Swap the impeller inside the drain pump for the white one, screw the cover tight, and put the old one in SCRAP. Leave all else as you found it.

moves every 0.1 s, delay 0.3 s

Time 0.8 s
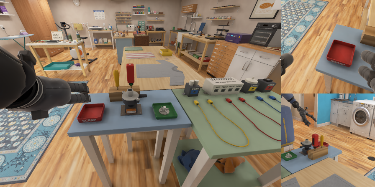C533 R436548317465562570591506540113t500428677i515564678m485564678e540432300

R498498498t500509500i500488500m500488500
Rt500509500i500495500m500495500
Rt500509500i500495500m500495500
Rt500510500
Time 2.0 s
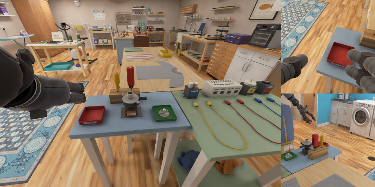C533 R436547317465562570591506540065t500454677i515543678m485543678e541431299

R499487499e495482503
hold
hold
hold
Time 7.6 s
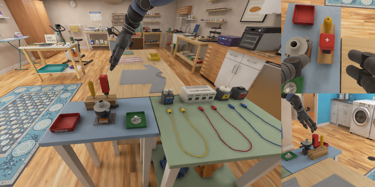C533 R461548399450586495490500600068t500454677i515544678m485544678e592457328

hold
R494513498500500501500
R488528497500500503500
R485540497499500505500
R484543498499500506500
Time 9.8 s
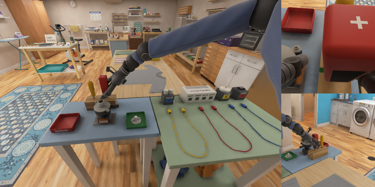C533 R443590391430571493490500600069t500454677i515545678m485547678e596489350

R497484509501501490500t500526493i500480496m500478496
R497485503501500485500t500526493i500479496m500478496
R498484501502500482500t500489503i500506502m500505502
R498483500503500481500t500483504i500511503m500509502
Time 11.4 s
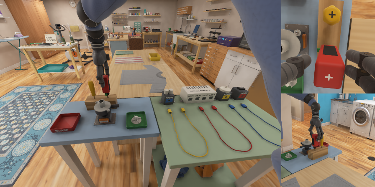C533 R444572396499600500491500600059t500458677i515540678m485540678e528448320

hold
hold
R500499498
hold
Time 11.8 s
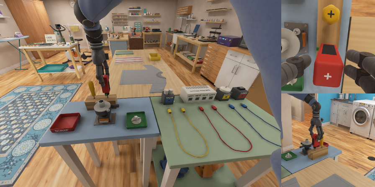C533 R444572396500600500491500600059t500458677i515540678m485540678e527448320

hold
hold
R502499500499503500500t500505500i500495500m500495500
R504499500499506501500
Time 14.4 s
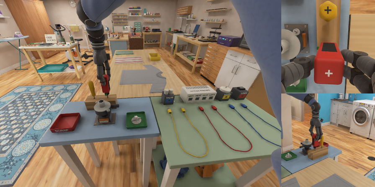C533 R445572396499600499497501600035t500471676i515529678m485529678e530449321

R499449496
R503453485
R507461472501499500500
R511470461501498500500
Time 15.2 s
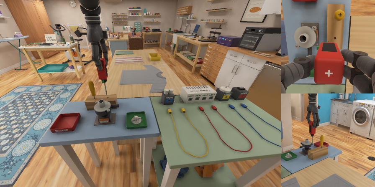C533 R449543383498600500495500600035t500471676i515529678m485529678e539433301

R511482459499498499500
R508496471
R503509482
R500518493e504506513
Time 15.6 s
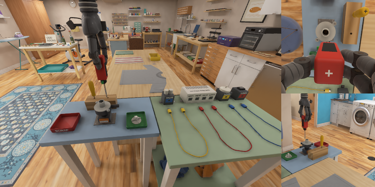C533 R455535366499600501493499600035t500471676i515529678m485529678e547427291

R499520498
R499519498
R499515497
R499508497
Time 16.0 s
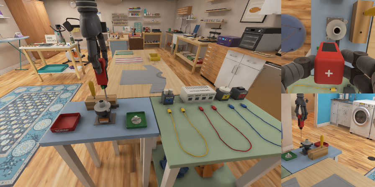C533 R457539358500600501491499600035t500471676i515529678m485529678e552427291

R499501499
hold
hold
hold
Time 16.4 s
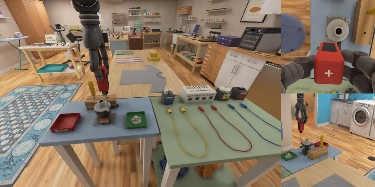C533 R457545357500600500491500600035t500471676i515529678m485529678e552428294

hold
hold
R499499499
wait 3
R498499498
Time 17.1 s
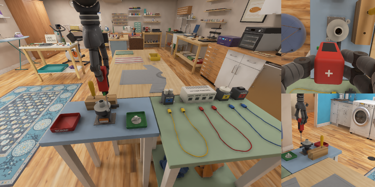C533 R457545358500600500491500600035t500471676i515529678m485529678e552428294

R496502497
R496505497
R497506498
R499505499
R499505499
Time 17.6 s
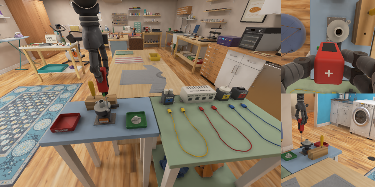C533 R456547357500600500491500600035t500471676i515529678m485529678e552428295

R499506499t500532486i500473490
R499506499
R499507499
hold
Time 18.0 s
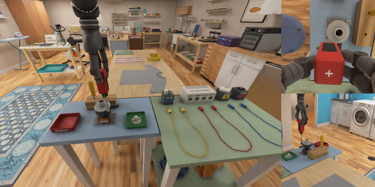C533 R456548357500600501491499600035t500472676i515529678m485529678e552429296

Rt500533486i500474491m500474491
hold
hold
R500507499
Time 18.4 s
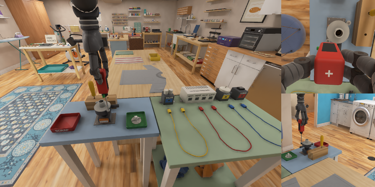C533 R456548358500600501491499600035t500472676i515529678m485529678e551429296

hold
hold
R499507498
hold
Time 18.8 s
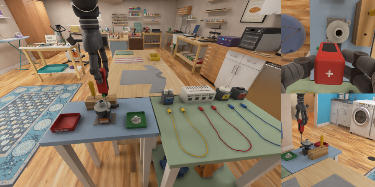C533 R456547358500600501491499600035t500472676i515529678m485529678e551429296

hold
R500507499
hold
hold
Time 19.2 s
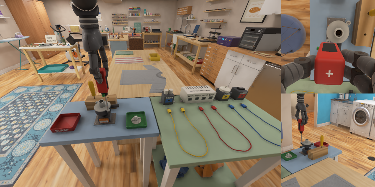C533 R456547358500600501491499600035t500472676i515530678m485529678e551429296

hold
R499507499
hold
R500508498
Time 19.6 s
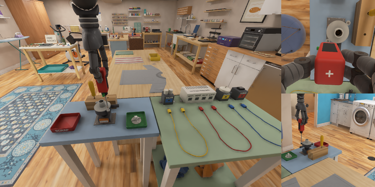C533 R456546358500600501491499600035t500472676i515530678m485530678e552429296

R500508498
R500507498
hold
hold
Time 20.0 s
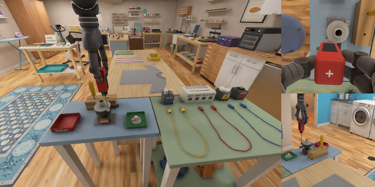C533 R456546358500600501491499600035t500472676i515530678m485530678e552428295

hold
hold
R499494499
R498481500
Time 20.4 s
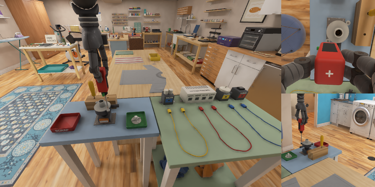C533 R456546358500600501491499600035t500472676i515530678m485530678e552428295

R493473503
R487473508
R474483519
R463493528500500499500
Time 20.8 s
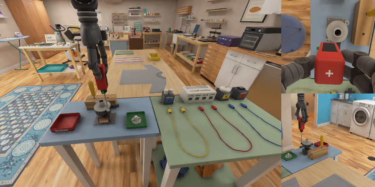C533 R455540358500600500491500600035t500472676i515530678m485530678e551427292

R460500530
R465503526
R479510515
R492517506
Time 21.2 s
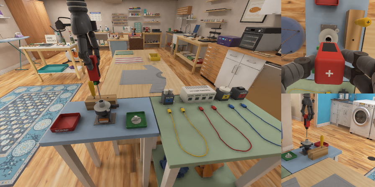C533 R442536369501600499491501600035t500472676i515530678m485530678e534430295

R499518501
R500516499
R500509498
hold
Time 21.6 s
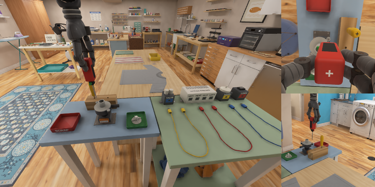C533 R437543374501600500491500600035t500472676i515530678m485530678e528434300

hold
hold
R499499499
R498501500
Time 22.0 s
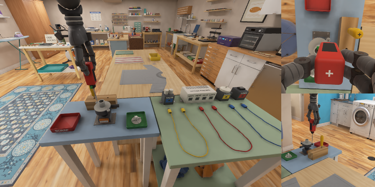C533 R437546374501600500491500600035t500472676i515530678m485530678e529435301

R497504501
R497505500
R499505499
R500505498
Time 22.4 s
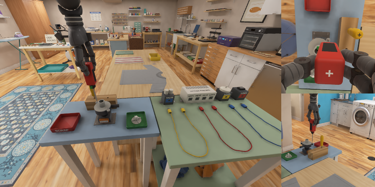C533 R436547374501600500491500600035t500472676i515530678m485530678e528435302

R500507498
R499507499
hold
hold
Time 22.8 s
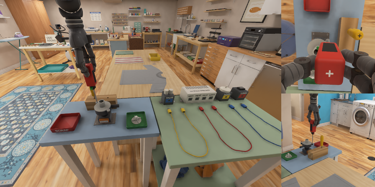C533 R436548374500600500492500600035t500472676i515530678m485530678e528436303

hold
hold
hold
hold
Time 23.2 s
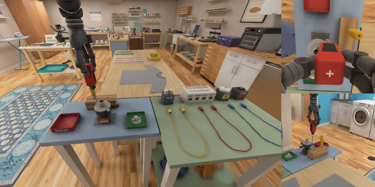C533 R436548375500600500492500600035t500472676i515530678m485530678e528436303

R500508498500499499500
hold
R499508498
hold
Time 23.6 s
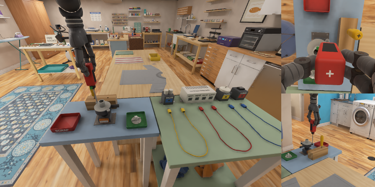C533 R436547375500600500491500600035t500472675i515530678m485530678e528436303

hold
R500508499
hold
hold
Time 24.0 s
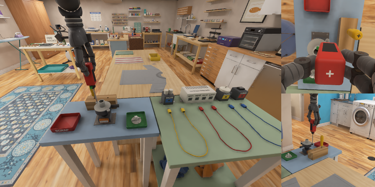C533 R436547375501600500491500600035t500472675i515530678m485530678e527436303

R499508498
hold
hold
R500509498
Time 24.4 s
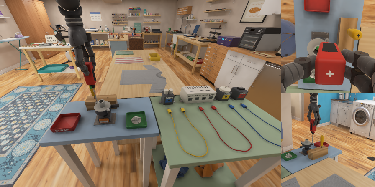C533 R436546375501600500491500600035t500472675i515530678m485530678e527436303

R500508498
hold
hold
hold
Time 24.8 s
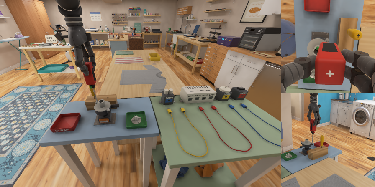C533 R436546375501600500491500600035t500472675i515530678m485530678e527436302

R500508498
hold
hold
hold
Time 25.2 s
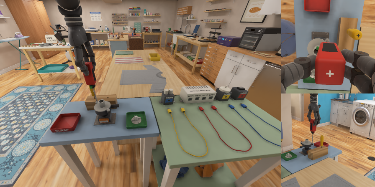C533 R436546375501600500491500600035t500472675i515530678m485530678e528436302

R500494499
R502482503
R511484518
R522494532501500501500
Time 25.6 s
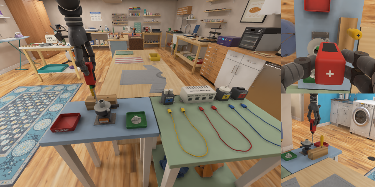C533 R436545375501600500491500600035t500472676i515530678m485530678e527435302

R526505539
R526510539
R519511529
R512508518
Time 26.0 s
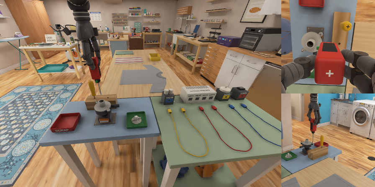C533 R444543387500600500491500600035t500472676i515530678m485530678e529436304

R505503507
R501499501
hold
hold
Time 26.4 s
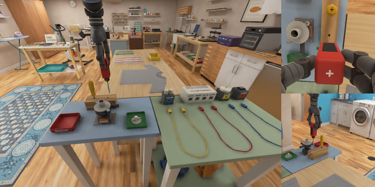C533 R450548396500600500491500600035t500472676i515530678m485530678e529438306

R491505498502500500500
R484510497
R485513497
R490514498
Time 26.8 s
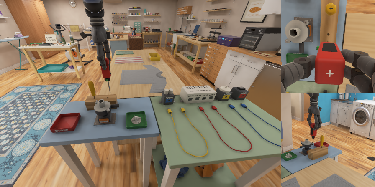C533 R450548396500600501491499600035t500472676i515530678m485530678e529438306

R496513499501500500500
R499512498
R500514498
R500519499
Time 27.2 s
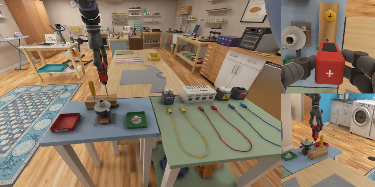C533 R445555396500600502491498600035t500472676i515530678m485530678e526440309

R499525499
R499528499
R499524499
R500517499
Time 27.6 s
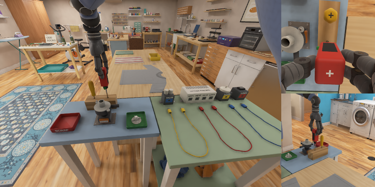C533 R445564396500600503491497600035t500472676i515530678m485530678e525443313

R500507499
R499501498
hold
hold
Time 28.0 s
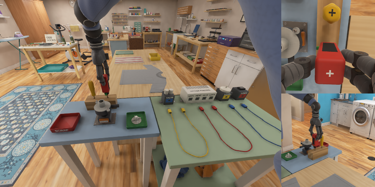C533 R445572396500600502491498600035t500472676i515530678m485530678e525446316

R500500499t500525491i500480494m500480494
Rt500509497i500493498m500493498
Rt500499500i500501500m500501500
R499501499t500498500i500502500m500502500
Rt500497500i500503500m500503500
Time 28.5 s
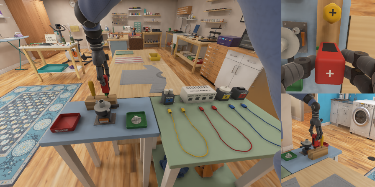C533 R445572396500600503491497600036t500471676i515531678m485531678e525446316

Rt500496500i500504500m500503500
Rt500491500i500507500m500507500
R499496499i500505500m500505500
R499484499t500495501
R499472499499500500500
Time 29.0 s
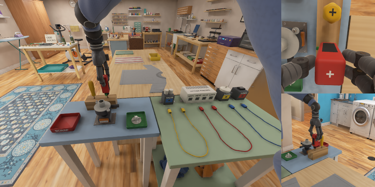C533 R445573396500600503491497600045t500467676i515535678m485534678e525446316

R499466499
R499465499499500500500
R500466499
R500468498499502500500
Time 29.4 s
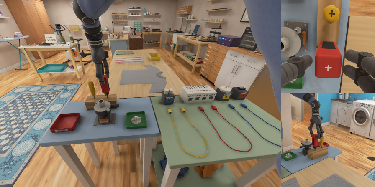C533 R445565396500600502491498600055t500460677i515539678m485538678e526443312

R500477491500507502500
R501488485501512505500
R503499481503515507500
R504506480503517507500
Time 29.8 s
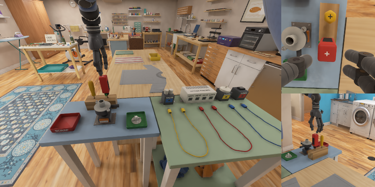C533 R445552395499600501493499600055t500460677i515539678m485538678e528439308

R503509479503517507500
R502509479503517507500
R502508478503517507500
R502508478503517507500
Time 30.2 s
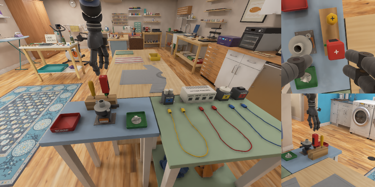C533 R446552388491599506517495599055t500460677i515539678m485538678e544438310

R501509478503516507500
R501509478503516507500
R502509479503517507500
R502509479503517507500
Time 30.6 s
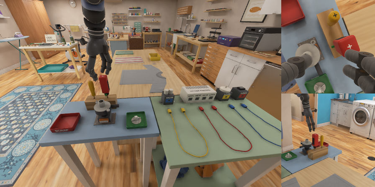C533 R447556379483597515541493591055t500460677i515539678m485538678e557438312

R502509478503516507500e511499498
R501509478503516506500e507498496
R501510479504517506500e504499498
R502514480504517506500e500501501
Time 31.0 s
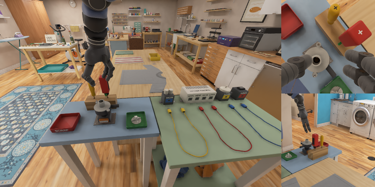C533 R448560371477594525564495577055t500460677i515539678m485538678e564438311

R501522481503515506500e495502505
R501529484502511505500e489505509
R500528491501506502500e489507511
R500521496e492508511
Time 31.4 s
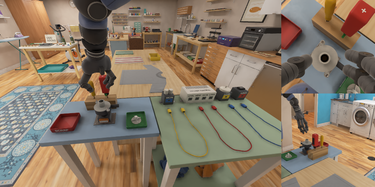C533 R449566363476590536581498559055t500460677i515539678m485538678e564438311

R499510499500500500500e497506508
R499502499e500502504
hold
hold
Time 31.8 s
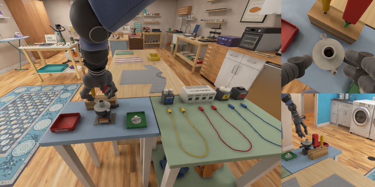C533 R449576360476589539585500552055t500460677i515539678m485538678e560440314

R495507505t500505500i500495500m500495500
R492515511
R491518512t500501500i500499500m500499500
R493517508t500506498i500495499m500495499
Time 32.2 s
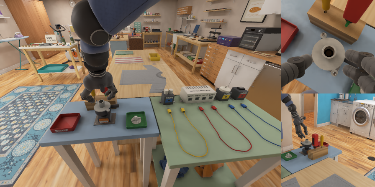C533 R449577360476589539585500552055t500460677i515539678m485538678e560440314

R496515502t500501500i500499500m500499500
R499511499t500506499i500496499m500496499
R500506498t500499500i500500501m500500501
Rt500498500e497501500
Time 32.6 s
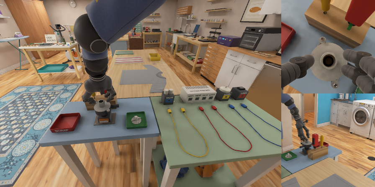C533 R446585364476589538585500552044t500466676i515534678m485533678e554445321

Ri500501500m500501500
hold
Rt500503501i500495500m500495500
R498499500501499499500
